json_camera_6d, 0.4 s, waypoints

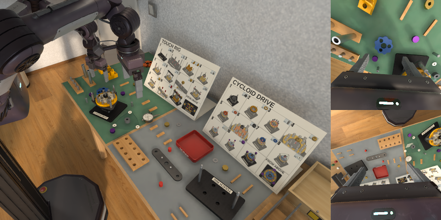R -110 -87 781, 0 73 68, -45 -61 65, 110. L -366 -184 1301, 1 73 68, 87 33 -36, 88. Base. Camera 869, 0 -73 -68
{"right": {"position": [-0.110, -0.087, 0.781], "rotation": [-0.893, 0.306, -0.329, -0.449, -0.609, 0.653], "gripper": 0.110}, "left": {"position": [-0.366, -0.184, 1.301], "rotation": [0.490, -0.598, 0.634, 0.871, 0.330, -0.363], "gripper": 0.088}, "base": [0.000, 0.000, 0.000]}

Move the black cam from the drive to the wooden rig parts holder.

{"right": {"position": [-0.109, -0.087, 0.781], "rotation": [-0.893, 0.306, -0.329, -0.449, -0.609, 0.653], "gripper": 0.110}, "left": {"position": [-0.339, -0.163, 1.214], "rotation": [0.704, -0.485, 0.519, 0.710, 0.479, -0.517], "gripper": 0.048}, "base": [0.000, 0.000, 0.000]}
